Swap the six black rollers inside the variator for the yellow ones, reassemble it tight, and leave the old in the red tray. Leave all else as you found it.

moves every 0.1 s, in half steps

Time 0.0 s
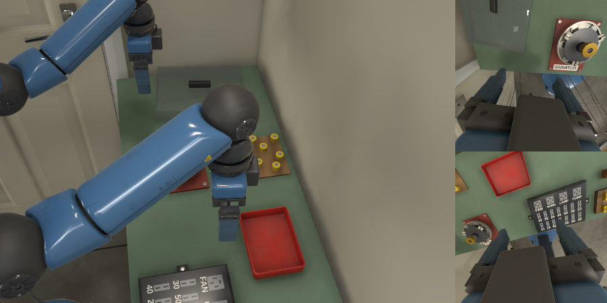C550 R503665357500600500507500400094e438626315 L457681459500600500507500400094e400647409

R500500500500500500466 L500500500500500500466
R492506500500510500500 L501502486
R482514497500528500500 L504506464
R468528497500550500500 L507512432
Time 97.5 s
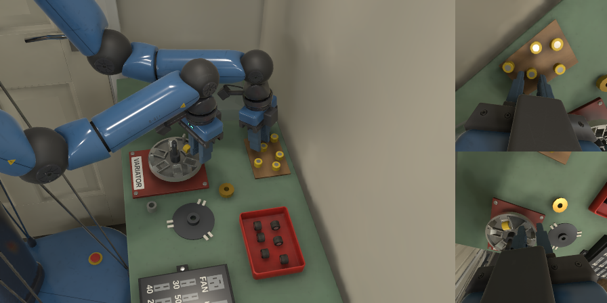C550 R490706421500600500566500425022e424655377 L526722444512599491441500419028e440660454

hold
L500502500
L500500500
hold
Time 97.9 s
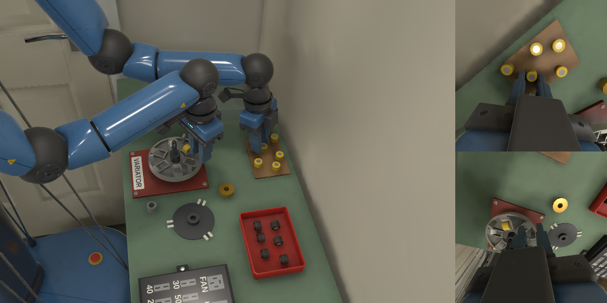C550 R490706421500600500566500425022e424655377 L527724444512599491441500419019e440660454

hold
R500500500 L498496500
L496482502498502498500
R500498502502500500503 L488466505494504498500
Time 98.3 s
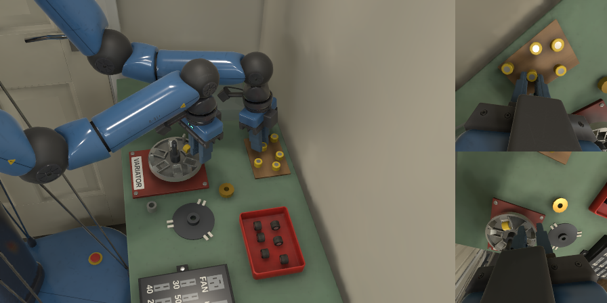C550 R490707421500600500566500425022e424655377 L526722444512599491441500420018e439660454

R501490518514506505500 L466462508482514491500
R502480536531516513500 L440462509469528485500
R505464562553526526500 L415456514455538474500
R508452580566532537500 L399448516445544466500
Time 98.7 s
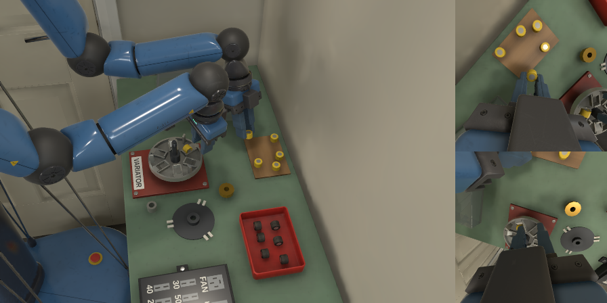C550 R491702429490597524556525421025e427654376 L514713447520592466426491433018e423666459

R511448579566530541500 L395442515444544457500
R509452568556526539500 L403444516450540456500
R506472548539516528500 L425456513462528464500
R501492530519508515500 L450470508475518475500
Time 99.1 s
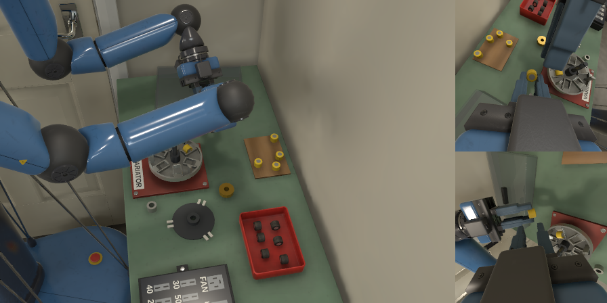C550 R493693444475574563529568432025e434649374 L494702450529565430409497459018e404670459

R499500514508504506500 L474484503487510487500
hold
R500500500
hold
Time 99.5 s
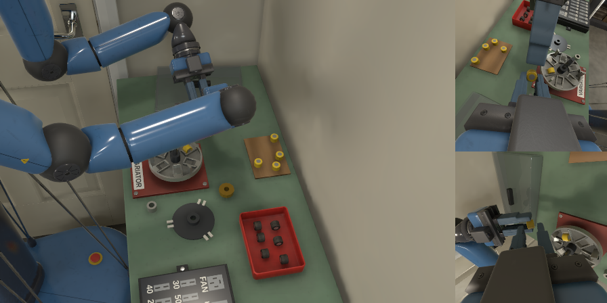C550 R493693446474571566525571434025e435649374 L491700451529559425407500464018e402670458

R498500502
R496506508
R493512512
R493514514
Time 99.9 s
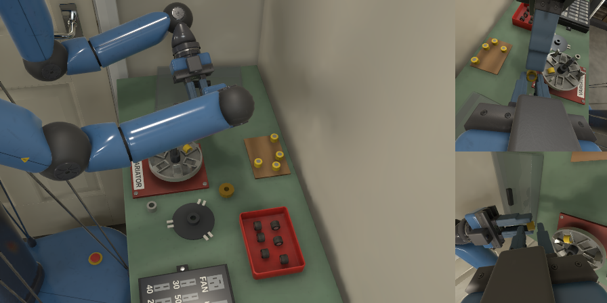C550 R492695447474571566525571434025e435649375 L491700451529560425407500464018e402670458

R495512514
R496506508
R498504502500500500475
R500502500
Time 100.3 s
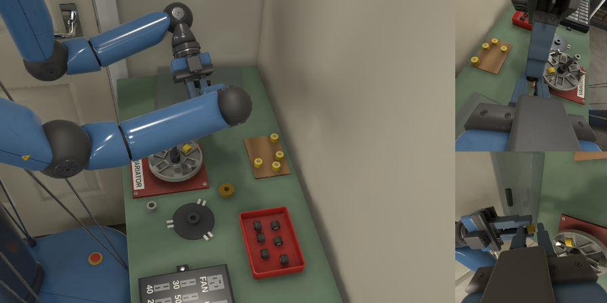C550 R491697449474571566526571434025e434649375 L491700451529560425407500464018e402670458

hold
hold
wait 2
L500500502500500498510
hold
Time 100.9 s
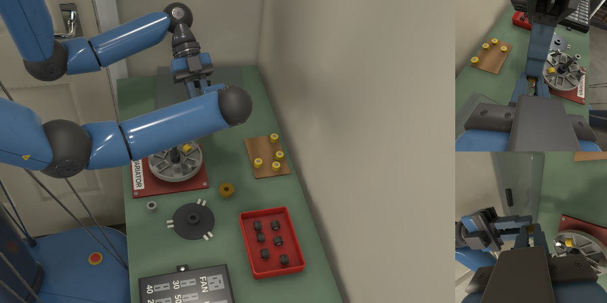C550 R491697449474571566526571434014e435649376 L491700451529559425407500464018e402670458

hold
R498498498500500500500
R500496498 L498498502
R500486492 L493490512
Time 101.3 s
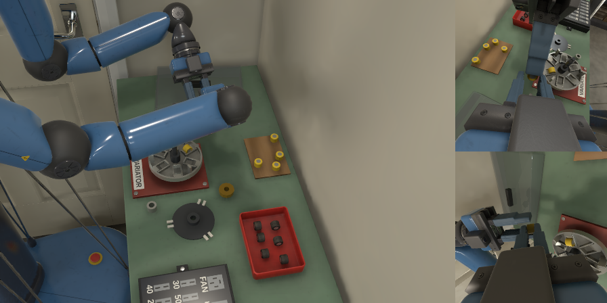C550 R491696449474571566526571434014e434649375 L491700451530559425407501464028e402670458

R499474482496498496500 L493482520500500502500
R483482469485492487500 L503488516506496508500
R464496456471488479500 L518502505515490519500
R441506437455480470500 L538516492529482531500
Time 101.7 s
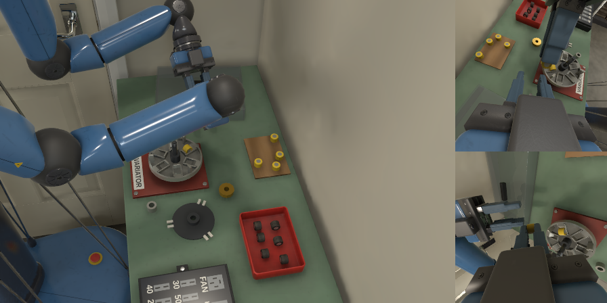C550 R487693442479580556535560428014e429653374 L492698454528565430408496460028e404670460

R427510421444474463500 L557526485540474542500
R426510417439470465500 L571530483550466546500
R431512423443472471500 L577532483556460547500
R451530442455480480500 L575530483556456541500
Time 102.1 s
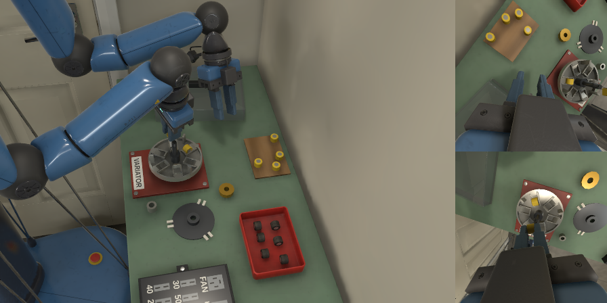C550 R472695425495599514561514422014e413662372 L506705450514592464425486435028e421667460

R470552463470486489500 L569524487555458532500
R485564481486492495500 L552518490543466522500
R494566494 L532510493527478513500
R498552500 L514504499514490507500
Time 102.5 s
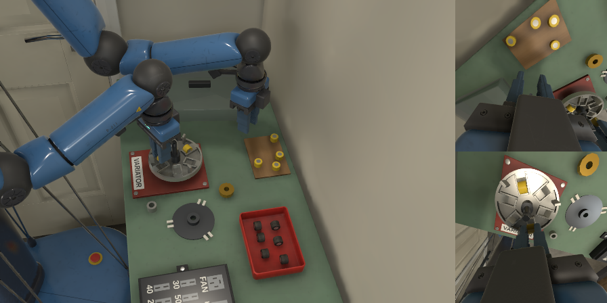C550 R468708420500600500566500425014e407664370 L518709448500600498446498416028e439661454

R498532502 L502500502504496500500
R498516500
R500506500 L500500500500500500500
hold
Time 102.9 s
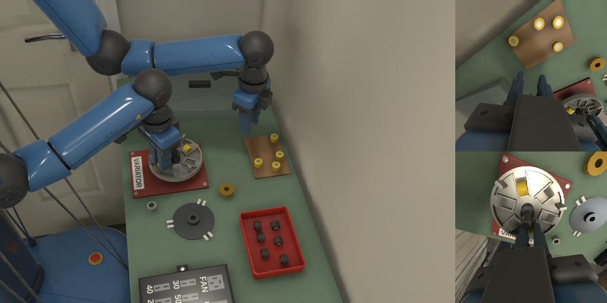C550 R468713420500600501566500425014e406664370 L519709448500600500447500415028e439660454

R500500500498500500500
hold
hold
R500500500500500500510
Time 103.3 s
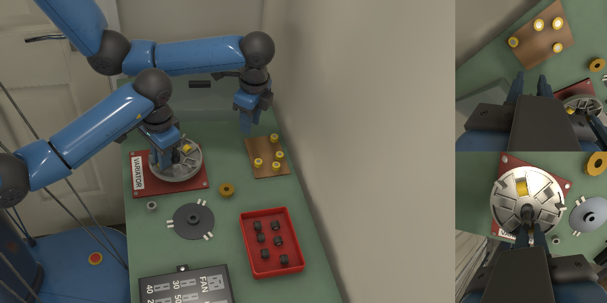C550 R468713420500600500566500425014e406664370 L519709448500600500447500415028e440660454

R500500500500500500508
hold
hold
hold
hold
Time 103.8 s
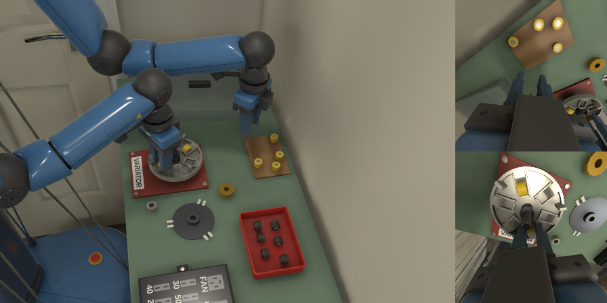C550 R468713420500600500566500425022e406664370 L519709448500600500447500415028e440660454

R500498500 L500500498500502500500
R500486500 L503508486496510496500
R500474498 L507518470494520494500
R507472488 L512530450490532490500
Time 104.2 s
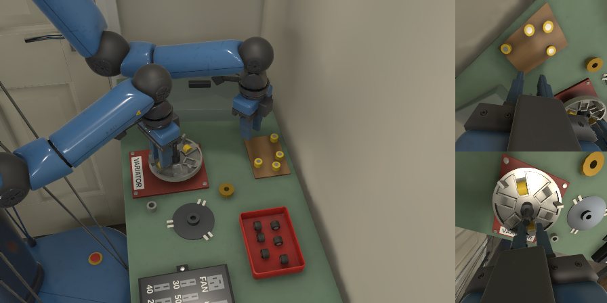C550 R468709420500600500566500425022e406664370 L520712443503600497438499422028e439660453

R515478479 L519536439489540487500
R519486475 L514532447491534488500
R519494475 L512522460492524490500
R511498484 L505510480496512494500
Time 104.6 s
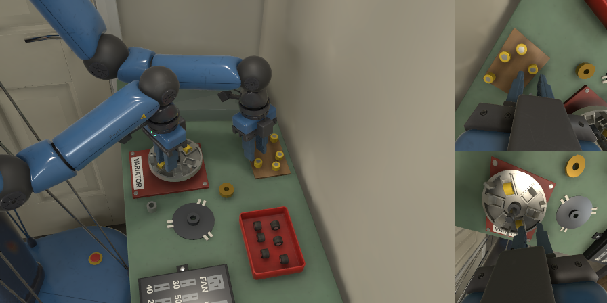C550 R472707414500600500566500425022e408664369 L523719433509599489422500438028e438661451

L500502494498504498500
hold
hold
L500510500
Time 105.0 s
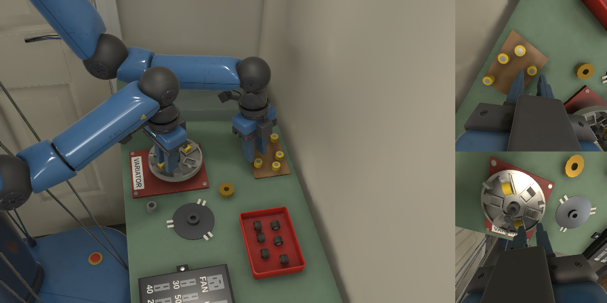C550 R472707414500600500566500425022e408664369 L523719432510599488421500438028e438661451

L502522498
L502524498
L502520498500500500471
L500512498
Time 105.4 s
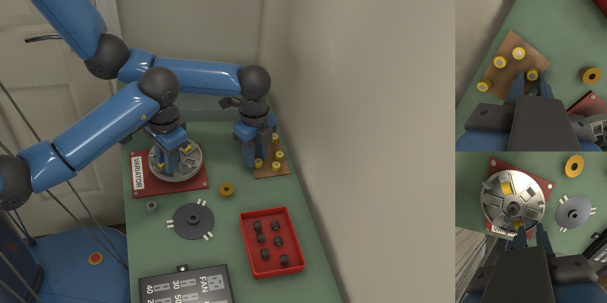C550 R472707414500600500566500425022e408664369 L523724432509599488421500438028e439660451

hold
hold
R500500500
hold
L500496500
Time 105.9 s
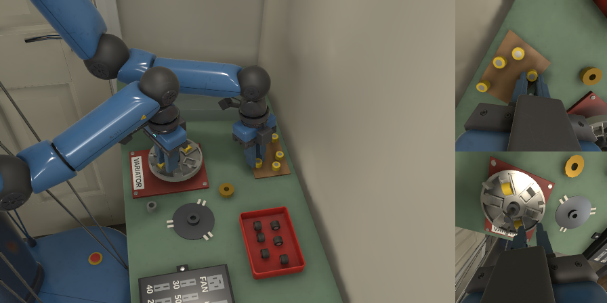C550 R472707414500600500566500425022e408664369 L523724432509599488421500438018e439660451

L498480504498500500500
R500496502502500500503 L490466510494502498500
R502480506504502500500 L467462521480508491500
R507464514510504504500 L443462531467516485500
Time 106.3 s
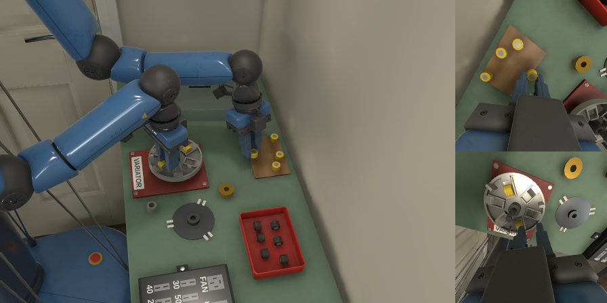C550 R472704415500600502565502424023e408664369 L518717435513596477419498442018e433663453

R526462539525512513500 L422456543453520478500
R545468568543522522500 L410448550445522472500
R560466591559528531500 L408444552443522467500
R570460599564530539500 L414446548445520468500
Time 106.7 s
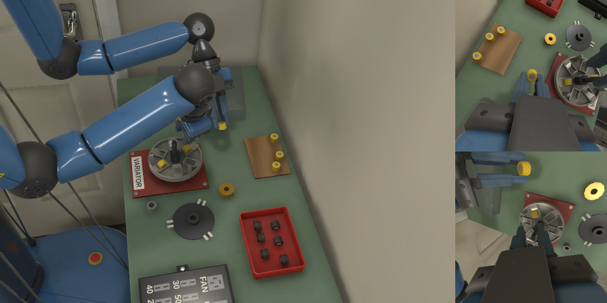C550 R483696432484591538548541422025e420659372 L499705446526575439410496457018e410669459

R566460587558526539500 L432456537459516472500
R553468570547522532500 L453470526473510481500
R530492547529514519500 L475484513484506491500
R509512526514506509500 L492494504494502498500
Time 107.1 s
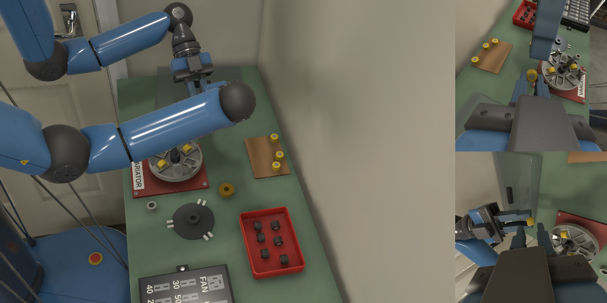C550 R493692445474572565527570433025e434650374 L491700451529559425407500464018e402670458

R499514512
hold
hold
hold
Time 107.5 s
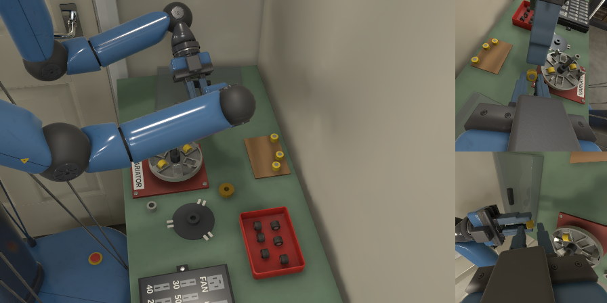C550 R492693446474571566526571434025e435649374 L490700451529559425407500464018e402670458

R496506508
R493512516
R493514518 L500500500
R493512514
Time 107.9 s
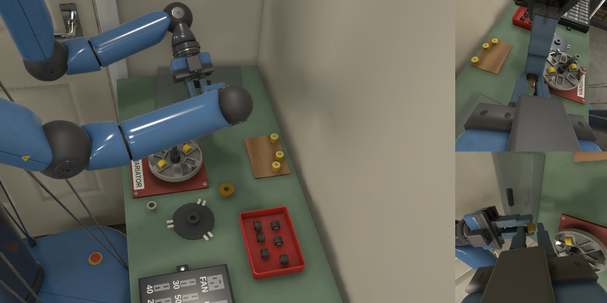C550 R491696449474571566526570434025e435649375 L490700451529559425407500464018e402670458

R496508508
R498504502500500500475
R500500500
hold
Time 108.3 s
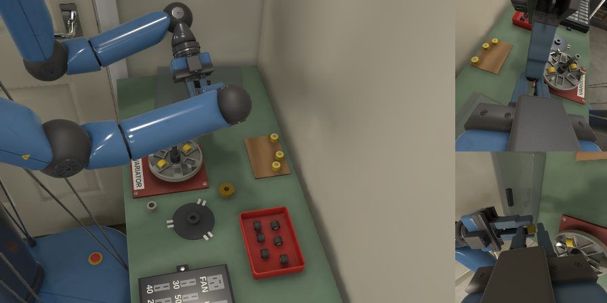C550 R491697450474571566526570434025e434649376 L491700451529559425407500464018e402670459

hold
hold
hold
L500500500500500500510
hold
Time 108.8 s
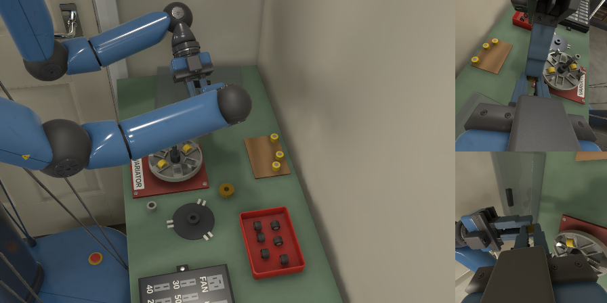C550 R491697450474571566526570434014e434649376 L491700451529559425407500464018e402670459

hold
hold
R500498498 L498498502
R501492488496502502500 L493488514
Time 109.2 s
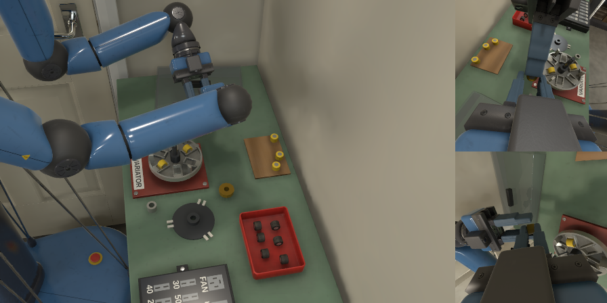C550 R491696449474571566526570434014e434649376 L490700451529559425407500464028e402670459

R501488476488508503500 L493482526502498504500
R492498458466522504500 L509490526509488518500
R483510443444536505500 L529506521516476535500
R475518433432548503500 L549516522526462551500
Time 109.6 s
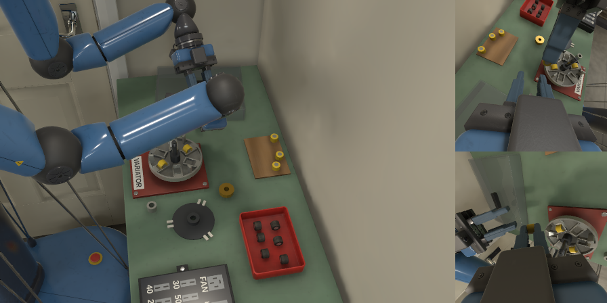C550 R489696441481585550512552416014e430652375 L493698456527568432411490455028e406669460

R473518427426556497500 L563522527535448562500
R477520429432556491500 L567524529539438560500
R481526437442550489500 L567522531542432554500
R488546459464532492500 L567520531546430546500
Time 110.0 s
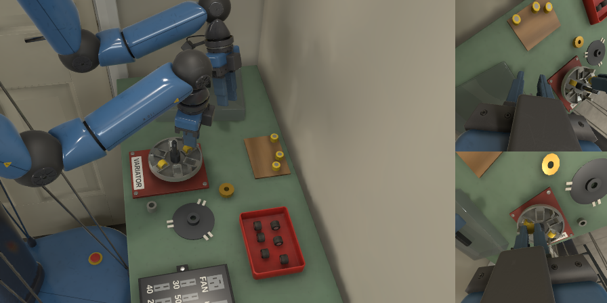C550 R484701426498600507474507404014e421657377 L507703463514593465450476417028e423666463

R495564482484514495500 L565518531546432538500
R498556494494504498500 L549512524539444526500
R500536500 L533506515529460515500
R498516502 L516504509516478507500
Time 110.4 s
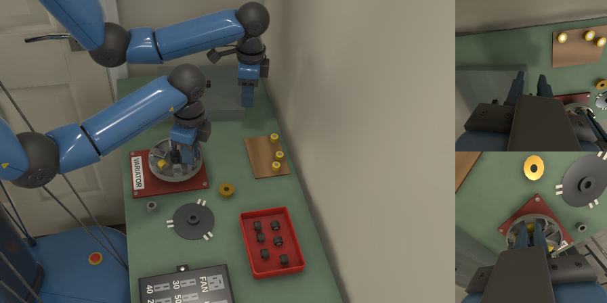C550 R484712423500600500468500405014e419658377 L519706468500600498493498400028e440660461

L504500504
hold
hold
R502500500500500500510
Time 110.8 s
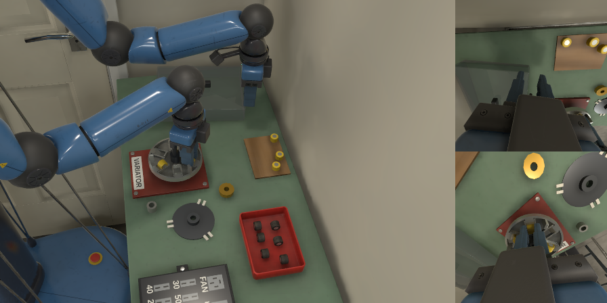C550 R483713423500600500468500405014e419658377 L519706468500600500496500400028e440660461

R502500500502500500508
hold
hold
hold
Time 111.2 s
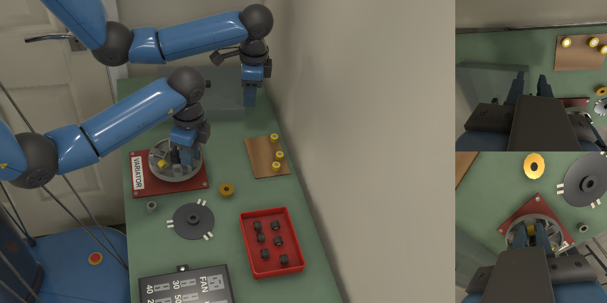C550 R483713423500600500468500405022e419658376 L519706468500600500496500400028e440660461

R500500500
R498496500 L502502498
R498476500 L511510484500500496500
R502458494 L526522465500500490500
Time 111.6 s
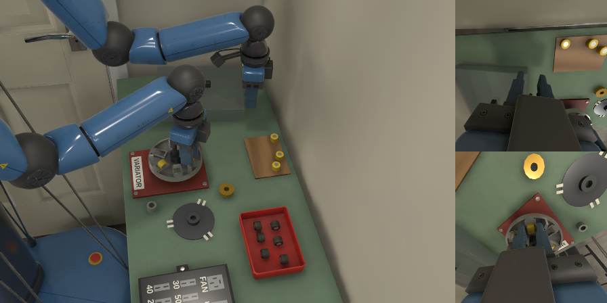C550 R483711423500600500468501405022e419658376 L520708467501600500496500400028e441659460

R517466475 L543538444501500486500
R532482457 L555548430501500484500
R538496450 L549542438499500484500
R536504454 L536528456499500488500
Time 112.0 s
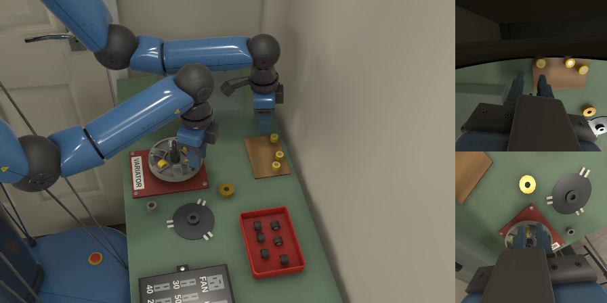C550 R489706415500600501468501405022e421657374 L530717454512599500496500400028e443658456

R521504473 L519514479
R504500492
L498498502500500498500
hold
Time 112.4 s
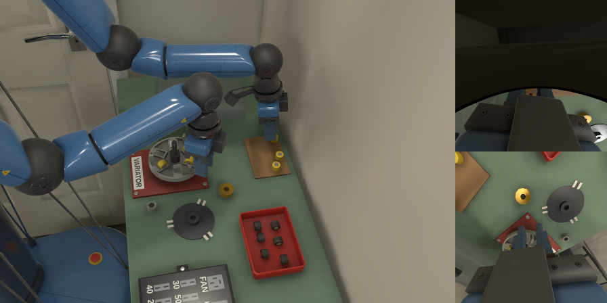C550 R492707412500600501468501405022e423657373 L533719451515599500496500400028e444658455

hold
L504510498
L506520498
L506522500
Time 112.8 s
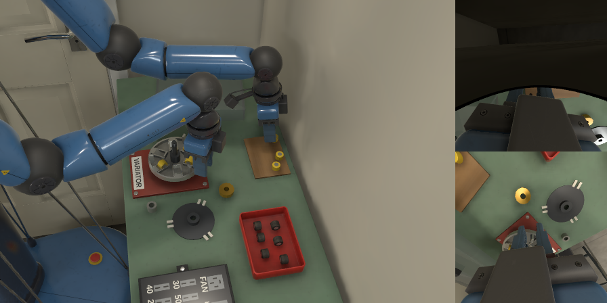C550 R492707412500600500468501405022e422657373 L533721451515599500496500400028e445657455

L502520500500500500472
L500512500
hold
hold
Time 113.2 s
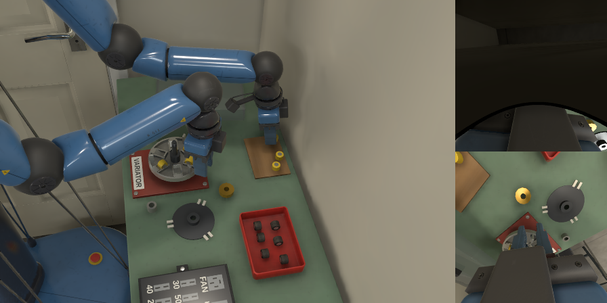C550 R492707412500600500468500405022e422657373 L534724451515599500496500400019e446657455

hold
hold
L498496500
L496482502498502500500
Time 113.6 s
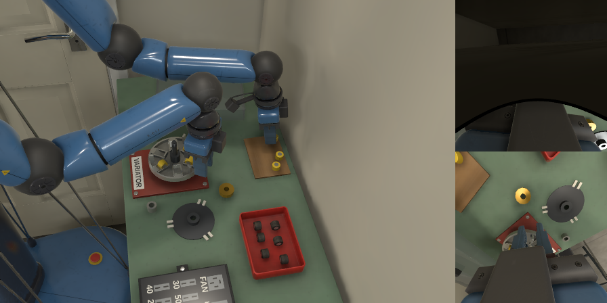C550 R492707412500600500468500405022e422657373 L534723451515599499496500400018e446657455

R500498504500498500503 L488468501496506498500
R499492516510490502500 L468466499488522493500
R500484534522480507500 L448470498476542489500
R501476558540466510500 L426468499467558481500
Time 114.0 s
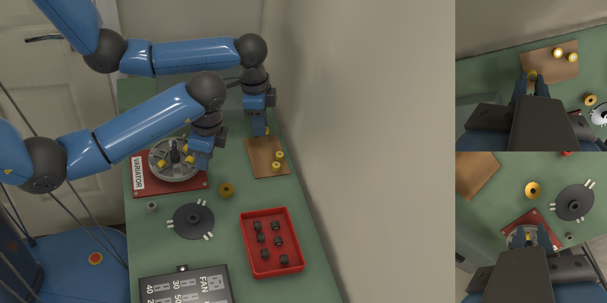C550 R492705417496599512479511403025e424656373 L525716451519597483473488405018e436662457

R500466580554452510500 L410462498463570472500
R502458590564448507500 L404458498462574462500
R502456592568448501500 L404456498462570454500
R502460580562456497500 L406456498464564448500
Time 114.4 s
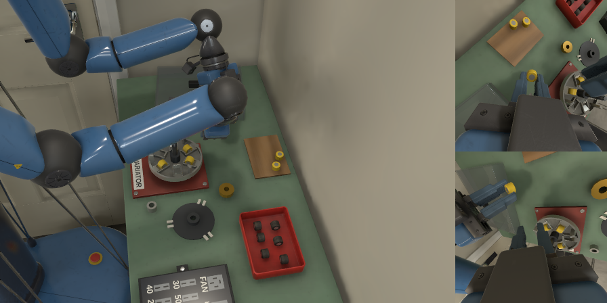C550 R493696437480583552514555418025e431652373 L504707451527579445424482438018e414668461

R503466566552468494500 L412456498468556447500
R500484546534480496500 L432466499476542455500
R497500526516492499500 L456478500483528469500
R497502512506498498500 L478488499491514484500
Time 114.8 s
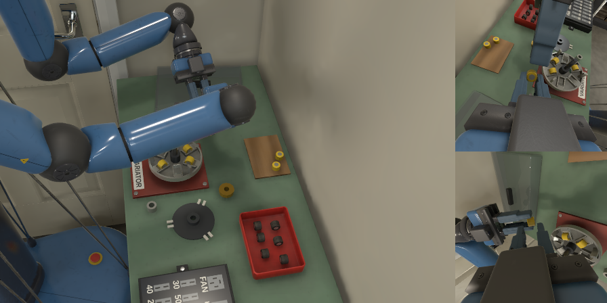C550 R492693446474571565525570434025e435649374 L491700451529560426407500463018e403670459

L494496500
R500500500
hold
R500500502
R498506508
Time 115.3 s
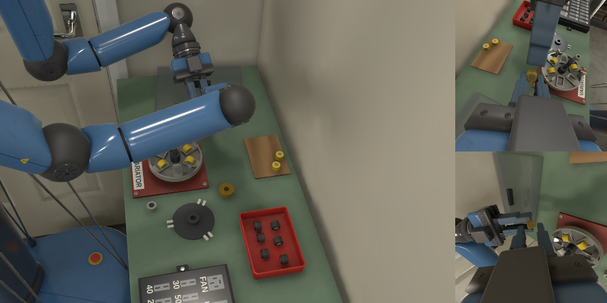C550 R493694446475571566526570434025e435649374 L491700451530559425407500464018e402670458

R495512514
R493514514
R495512512
R498508508
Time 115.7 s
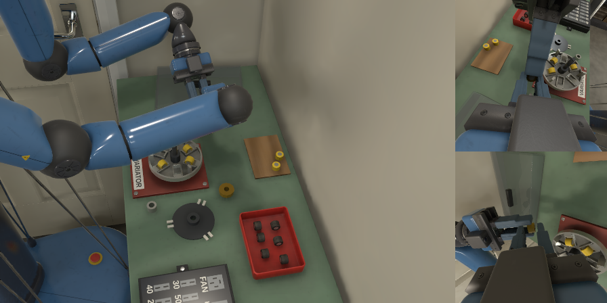C550 R492696449475571566526570434025e435649375 L491700451530559425407500464018e402670458

R498502502502500500475
R498500500
hold
hold
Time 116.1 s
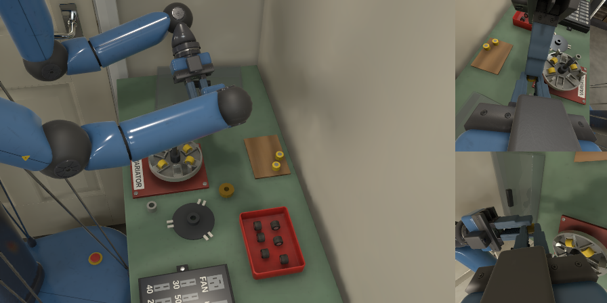C550 R491697449475571566526571434014e435649375 L491700451530559425407500463018e402670458

L498500500500500500510
hold
hold
hold
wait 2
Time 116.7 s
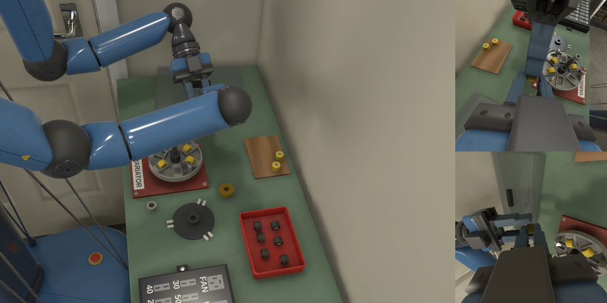C550 R491697449475571566526571434014e434649376 L491700451530559425407500463028e402670458

R500498498 L500498502
R500486492498500502500 L495488514
R499478484494502502500 L491480526502498504500
R487488479482510503500 L495490528507486522500
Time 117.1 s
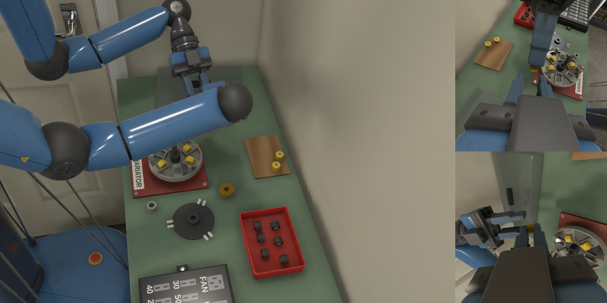C550 R491694447475573564524568431014e434649375 L489698455529561427408497461028e403670459

R469504475468520505500 L501504526512472539500
R447518466452532504500 L505512526518460553500
R432526455440542503500 L507518528521448559500
R426530451434550499500 L507518528525440557500
